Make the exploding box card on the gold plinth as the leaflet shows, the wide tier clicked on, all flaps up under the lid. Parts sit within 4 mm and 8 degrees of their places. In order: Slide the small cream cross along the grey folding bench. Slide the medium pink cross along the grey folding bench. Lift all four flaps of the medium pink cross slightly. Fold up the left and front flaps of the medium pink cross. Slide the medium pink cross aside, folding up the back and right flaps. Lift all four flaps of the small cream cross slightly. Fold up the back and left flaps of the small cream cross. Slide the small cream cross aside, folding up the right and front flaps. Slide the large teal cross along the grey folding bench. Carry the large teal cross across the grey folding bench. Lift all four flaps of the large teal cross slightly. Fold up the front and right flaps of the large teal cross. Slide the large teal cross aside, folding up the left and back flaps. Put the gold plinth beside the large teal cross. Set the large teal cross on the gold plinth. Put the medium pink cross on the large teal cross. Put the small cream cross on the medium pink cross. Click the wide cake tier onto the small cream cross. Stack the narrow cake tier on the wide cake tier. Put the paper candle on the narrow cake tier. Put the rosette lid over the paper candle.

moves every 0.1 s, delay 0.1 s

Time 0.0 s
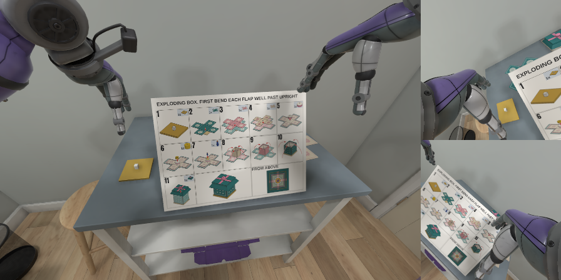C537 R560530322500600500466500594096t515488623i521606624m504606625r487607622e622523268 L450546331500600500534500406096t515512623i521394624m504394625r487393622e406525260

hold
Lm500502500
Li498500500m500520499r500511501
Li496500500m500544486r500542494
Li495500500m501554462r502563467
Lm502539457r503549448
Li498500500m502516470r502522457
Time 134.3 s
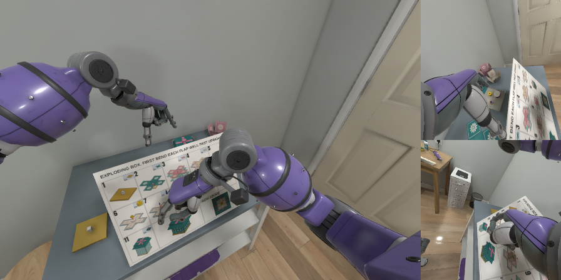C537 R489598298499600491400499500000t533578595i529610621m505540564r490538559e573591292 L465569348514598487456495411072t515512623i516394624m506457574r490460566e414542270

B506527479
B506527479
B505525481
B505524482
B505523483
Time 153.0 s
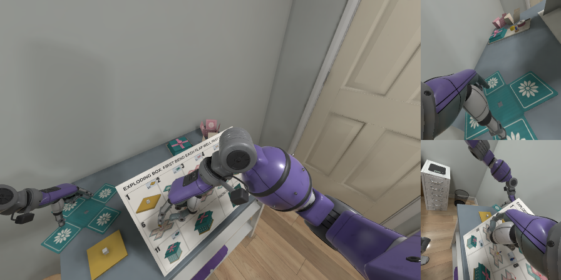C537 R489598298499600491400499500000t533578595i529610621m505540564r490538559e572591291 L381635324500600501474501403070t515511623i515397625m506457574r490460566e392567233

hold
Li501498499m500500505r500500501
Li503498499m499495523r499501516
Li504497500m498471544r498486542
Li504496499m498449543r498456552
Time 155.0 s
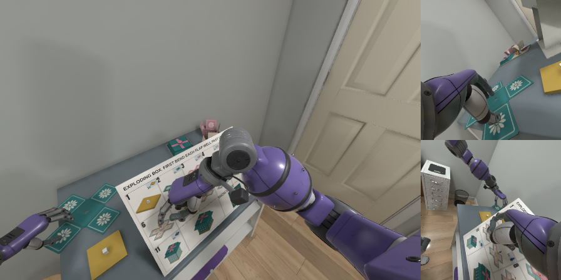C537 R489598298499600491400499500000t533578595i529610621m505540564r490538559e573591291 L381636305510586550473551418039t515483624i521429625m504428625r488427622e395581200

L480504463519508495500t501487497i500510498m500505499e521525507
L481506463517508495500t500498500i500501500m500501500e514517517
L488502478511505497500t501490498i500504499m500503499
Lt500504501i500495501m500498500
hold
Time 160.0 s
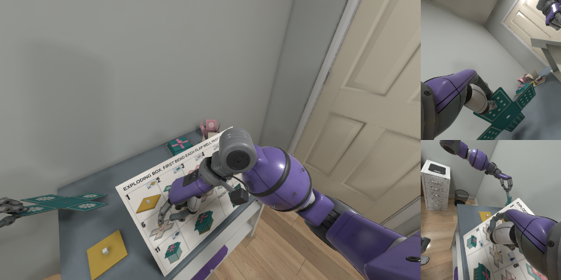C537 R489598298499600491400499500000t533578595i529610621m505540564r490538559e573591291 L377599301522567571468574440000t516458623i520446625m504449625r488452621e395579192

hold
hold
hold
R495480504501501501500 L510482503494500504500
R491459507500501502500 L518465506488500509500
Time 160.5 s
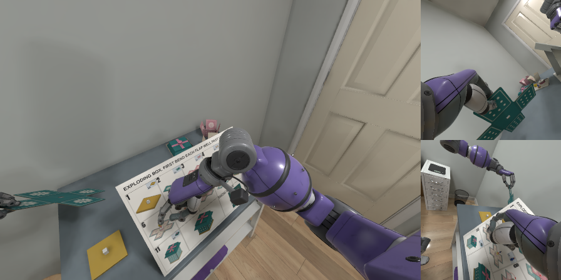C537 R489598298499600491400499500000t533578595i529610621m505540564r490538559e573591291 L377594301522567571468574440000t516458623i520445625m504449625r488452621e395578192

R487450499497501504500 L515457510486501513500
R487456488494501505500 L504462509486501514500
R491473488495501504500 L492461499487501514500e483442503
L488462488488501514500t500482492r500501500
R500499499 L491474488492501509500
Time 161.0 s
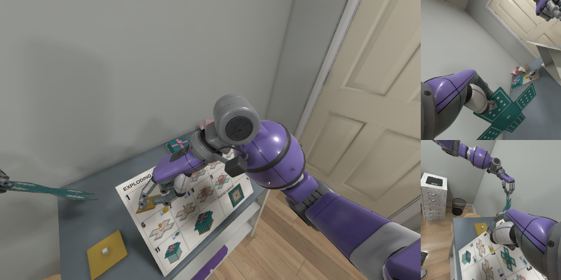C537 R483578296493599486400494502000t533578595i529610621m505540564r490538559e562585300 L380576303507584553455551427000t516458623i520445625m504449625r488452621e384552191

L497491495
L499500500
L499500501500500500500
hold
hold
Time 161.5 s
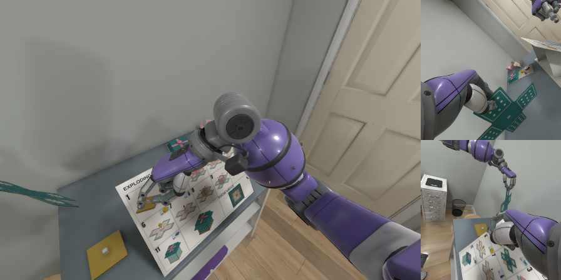C537 R483578295493599485400493502000t533578595i529610621m505540564r490538559e562585300 L378569300501588547450541424000t515458623i520445625m504449625r488452622e383545190

hold
hold
B501499502
B503494506
R500500500 L501500500 B506487513
B510480520
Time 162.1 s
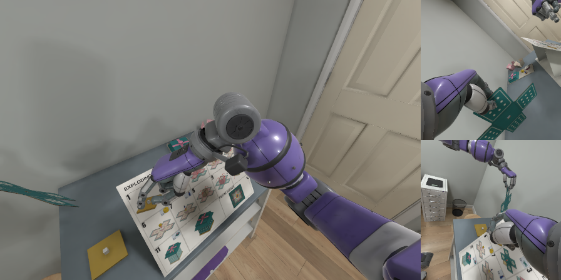C537 R483578295493599485400493502000t533578595i529610621m505540564r490538559e563585300 L378569300501588547450541424000t515458623i520445625m504449625r488452622e383545191

B514475526
Lt499482492m500506497r500502499 B517470531
B518467535
B519465537
B519465538
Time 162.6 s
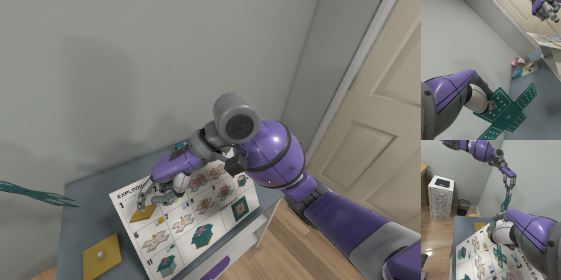C537 R483578295493599485400493502000t533578595i529610621m505540564r490538559e562585298 L378569300501588547450541424000t515458623i520445625m504449625r487452621e382545190

B520465538
B519467536
B517470531
B513475526
B510480521
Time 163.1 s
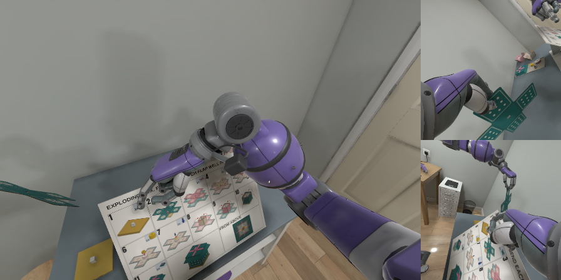C537 R483578295493599485400493502000t533578595i529610621m505540564r490538559e561585298 L378569300501588547450541424000t515458623i520445625m504449625r487452621e382545190

B507487514
B503494507
B500498502
B499499501
B498497503
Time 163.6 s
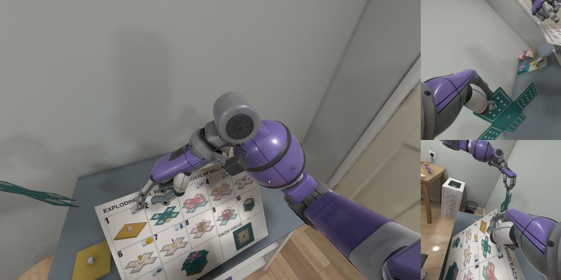C537 R483578295493599485400493502000t533578595i529610621m505540564r490538559e562585300 L378569300501588547450541424000t515458623i520445625m504449625r487452621e383545190

B497495505
B497493506
B496491507
B495489509
B494488511
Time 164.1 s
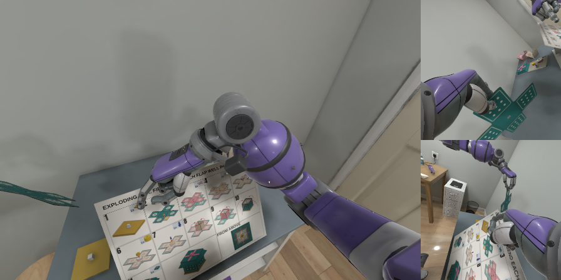C537 R483578295493599485400493502000t533578595i529610621m505540564r490538559e562585300 L378569300501588547450541424000t515458623i520445625m504449625r487452621e383545190

B494487512
Lt498483492m501505497r501501499 B493486513
B492484514
B491482516
B490481517
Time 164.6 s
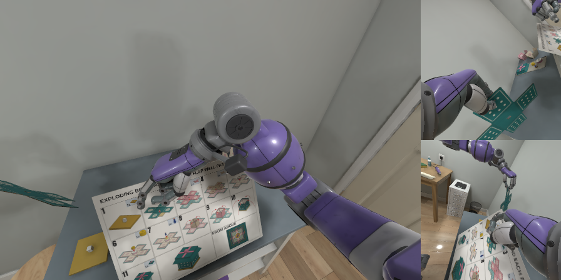C537 R483578295493599485400493502000t533578595i529610621m505540564r490538559e562585300 L378569300501588547450541424000t515458623i520445625m504448625r488451621e382545191

B490479519
B489478520
B489477521
B488475522
B487474523
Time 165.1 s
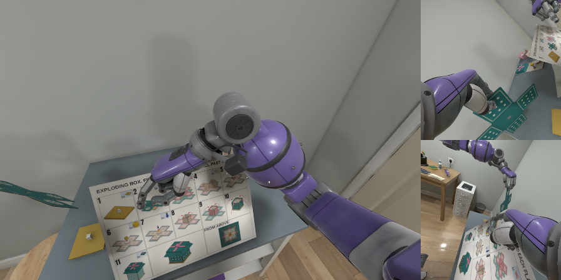C537 R483578295493599485400493502000t533578595i529610621m505540564r490538559e561585300 L378569300501588547450541424000t515458623i520445625m505448625r488451621e382545191

B486472525
B486471526
B486470527
B485469527
B485468529
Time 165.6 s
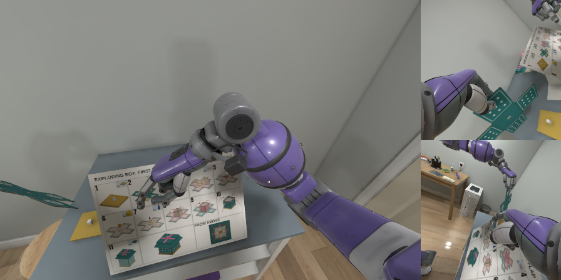C537 R483578295493599485400493502000t533578595i529610621m505540564r490538559e561585300 L378569300501588547450541424000t515458623i520445625m505448625r488451621e381545191

B484467530
B483465531
B483464531
B483464532
B482462534
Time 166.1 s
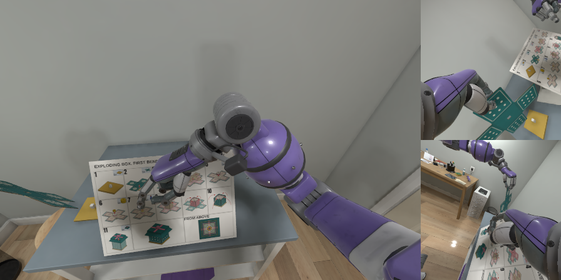C537 R483578295493599485400493502000t533578595i529610621m505540564r490538559e561585300 L378569300501588547450541424000t515458623i520445625m505448625r488451621e381545192

B481461535
B481460536
B481461535
B481460535
B480458537
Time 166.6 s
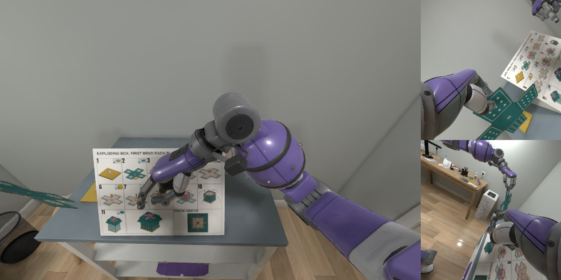C537 R483578295493599485400493502000t533578595i529610621m505540564r490538559e561585300 L378569300501588547450541424000t515458623i520445625m505448625r488451621e381545192

B480458538
B480457538
B480457538
B480456539
B479456539
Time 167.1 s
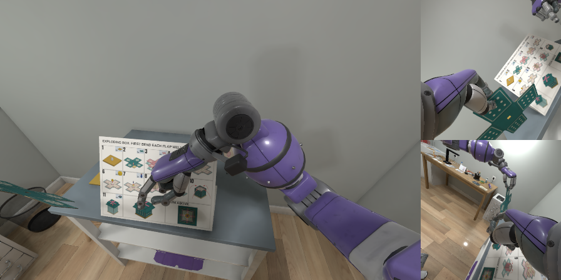C537 R483578295493599485400493502000t533578595i529610621m505540564r490538559e561585300 L378569300501588547450541424000t515458623i520445625m505448625r488451621e381545192

B479456539
B479456539
B479455540
B479455540
B479456540
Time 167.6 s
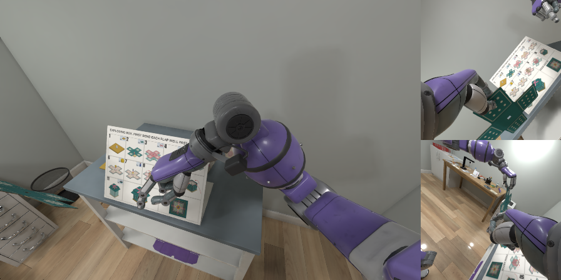C537 R483578295493599485400493502000t533578595i529610621m505540564r490538559e561585300 L378569300501588547450541424000t515458623i520445625m505448625r488451621e380545192

B479456540
B479455540
B479455540
B479455540
B479455540
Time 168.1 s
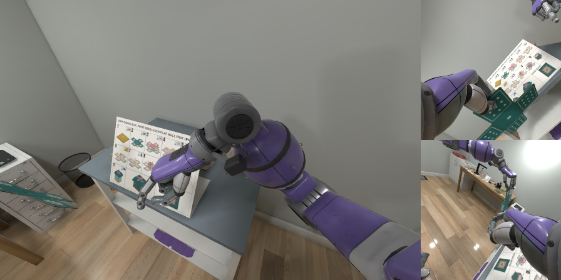C537 R483578295493599485400493502000t533578595i529610621m505540564r490538559e561585300 L378569300501588547450541424000t515458623i520445625m505448625r488451621e380545192

B479456539
B480457538
B480457538
Lt499483493 B480457539
B480457538
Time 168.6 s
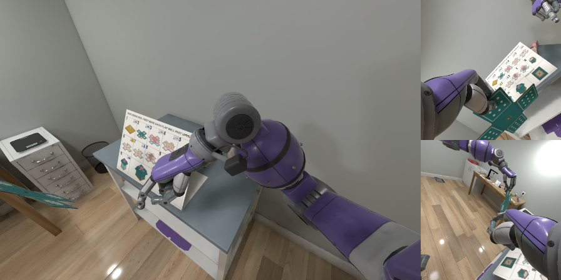C537 R483578295493599485400493502000t533578595i529610621m505540564r490538559e561585300 L378569300501588547450541424000t515458623i520445625m505448625r488451621e381545192

B480459536
B480459537
B481460536
B482461535
B482461534
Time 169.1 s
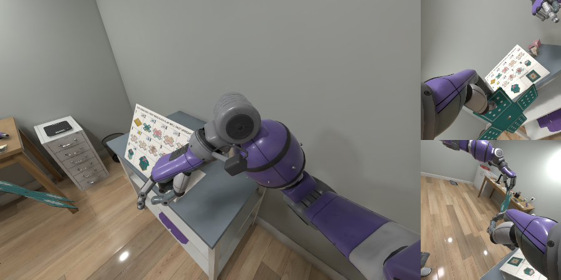C537 R483578295493599485400493502000t533578595i529610621m505540564r490538559e561585300 L378569300501588547450541424000t515458623i520445625m505448625r488451621e381545192

B482462533
B482463533
B483465532
B483465531
B484467530
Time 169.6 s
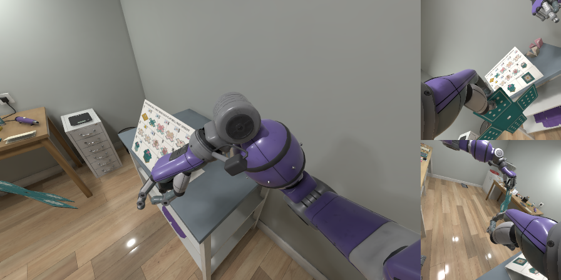C537 R483578295493599485400493502000t533578595i529610621m505540564r490538559e561585300 L378569300501588547450541424000t515458623i520445625m505448625r488451621e381545192

B484467529
B485469528
Lt500483492i501512495 B485469527
B486471526
B486472525
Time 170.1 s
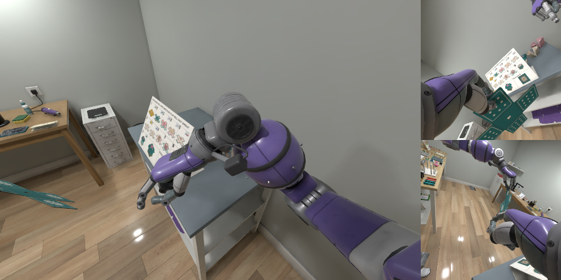C537 R483578295493599485400493502000t533578595i529610621m505540564r490538559e561585300 L378569300501588547450541424000t515458623i521446625m505448625r488451621e381545191

Li499510496 B487473524
B488474523
B488476522
B489478520
B489479519
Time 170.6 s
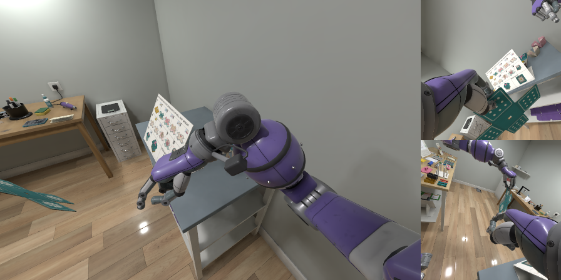C537 R483578295493599485400493502000t533578595i529610621m505540564r490538559e561585300 L378569300501588547450541424000t515458623i522446625m505448625r488451621e381545191

B490480518
B491482516
B492483515
B493485514
B493487512
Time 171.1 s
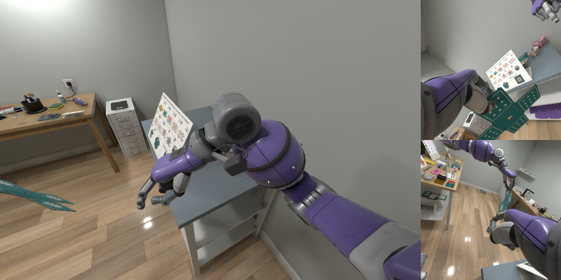C537 R483578295493599485400493502000t533578595i529610621m505540564r490538559e562585300 L378569300501588547450541424000t515458623i522446625m505448625r488451621e382545191

B494489510
B494489509
B496491508
B497493507
B497495505
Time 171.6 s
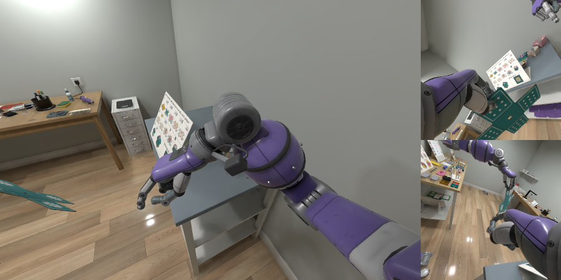C537 R483578295493599485400493502000t533578595i529610621m505540564r490538559e562585300 L378569300501588547450541424000t515458623i522446625m505448625r488451621e382545190

B498496503
B499498502
hold
hold
hold
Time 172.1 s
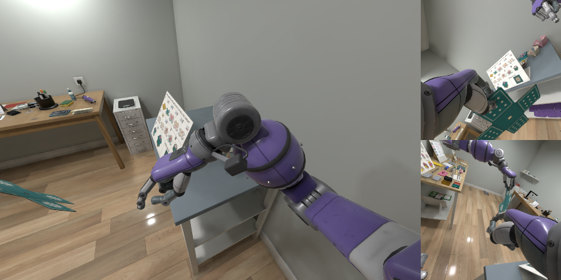C537 R483578295493599485400493502000t533578595i529610621m505540564r490538559e562585300 L378569300501588547450541424000t515458623i522446625m505448625r488451621e383545190

hold
hold
R500483500e496487510 L522505505502502497500
R500466500e496471522 L543511510504505495500
R500457500e493464525 L554515512505506494500
R500461500e494466521 L554516511505506494500
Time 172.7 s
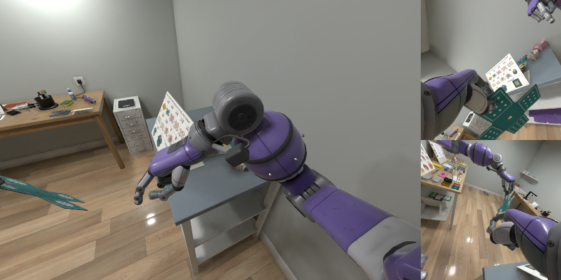C537 R483571295493599486400493502000t533578595i529610621m505540564r490538559e561579304 L387571302505587549450545426000t515458623i522446625m505448625r488451621e383546190

R500473500e496476513 L555516510505505493500
L555518510506505493500
L555518510506504494500
L554518509505503495500
L554517509504503495500
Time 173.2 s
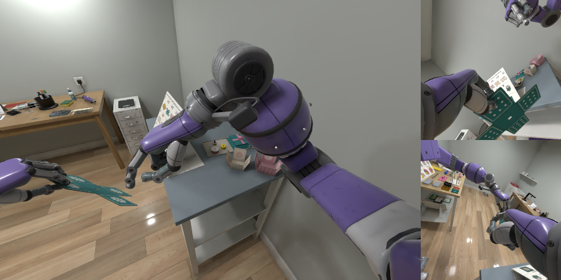C537 R483561295493599485400493502000t533578595i529610621m505540564r490538559e559570310 L415580307519581556449557435000t515458623i522446625m505448625r488451621e385558193

L554517509504502495500
L555517511505501496500
L555515511505501496500
L556513512504501497500t500483493m500506498r500503498
L555511514504499497500
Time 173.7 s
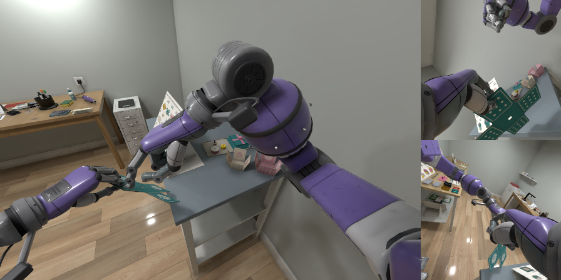C537 R483561295493599485400493502000t533578595i529610621m505540564r490538559e559570310 L443588313527574561452565442000t515458623i522445625m505448625r488451621e389571202

L555508516504498498500
L555507518503497498500
L555504520503497499500
L554502521503497500500
L554500522503497500500
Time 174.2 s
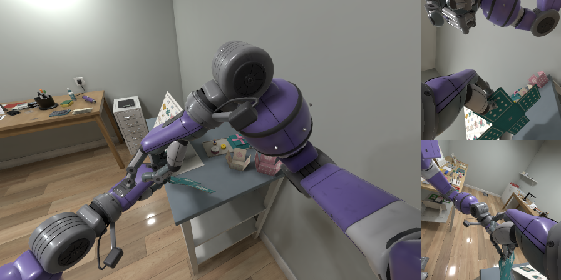C537 R483561295493599485400493502000t533578595i529610621m505540564r490538559e559570310 L472592322528569566456571444000t516458623i522445625m504449626r487451621e414600215

L551498521503497500500
L532498514
L512499505
hold
hold
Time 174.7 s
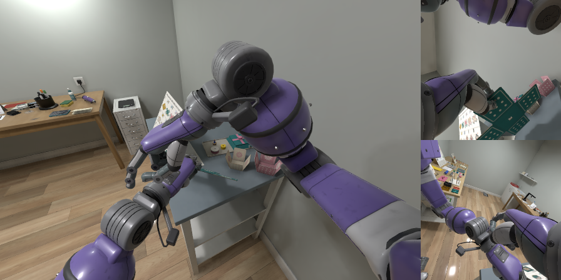C537 R483561295493599485400493502000t533578595i529610621m505540564r490538559e559570310 L491591330525567570458572445000t516458623i522445625m504449626r487451621e435609225

hold
hold
hold
R500500500
Li498511495m500506497r501502499
hold
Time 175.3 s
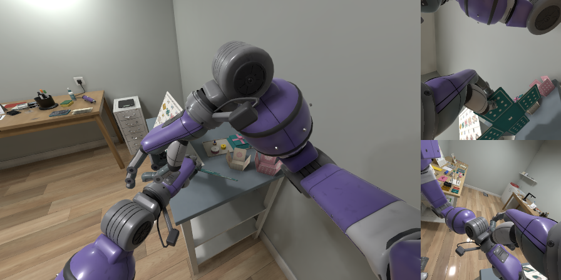C537 R483561295493599485400493502000t533578595i529610621m505540564r490538559e559570310 L491591330526567570458573445000t516458623i522445625m504449626r487451621e436609225

hold
L500513501500497499500
L500525502500495499500
L499529498499495499500
L498526492
